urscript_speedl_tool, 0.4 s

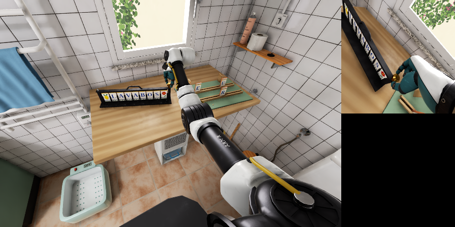R 0 444 682, 0 100 0, -59 0 81, 16, tips 16 25 125, 15 67 126, 7 45 69, -10 41 62, -22 41 56. Base. Camera 570, 1 72 70, 100 -2 0

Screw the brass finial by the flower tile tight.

speedl(in_tool([0.001, 0.000, 0.000, 0.00, 0.00, 0.00]), a=5)
rq_move(239)
set_thumb([-0.043, 0.023, 0.000])
set_index([0.041, -0.021, -0.001])
set_middle([0.000, 0.000, 0.000])
set_ring([0.000, 0.000, 0.000])
set_little([0.000, 0.000, 0.000])
set_base([0.000, 0.000, 0.000])
